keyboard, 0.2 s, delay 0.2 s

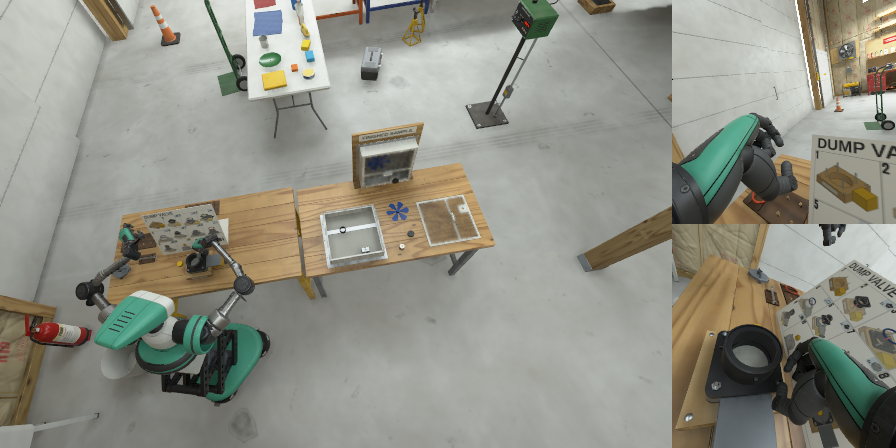R -925 1671 664, -14 98 -14, -94 -9 33, 8, tips 18 31 106, 18 64 108, 6 43 74, -10 40 66, -21 39 60. L -1244 1486 749, -11 73 68, 71 54 -45, 13, tips 17 -27 106, 17 -67 108, 7 -44 74, -10 -40 66, -21 -39 60. Base. Camera 1757, -6 89 45, 100 7 0

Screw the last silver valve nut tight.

R> f5
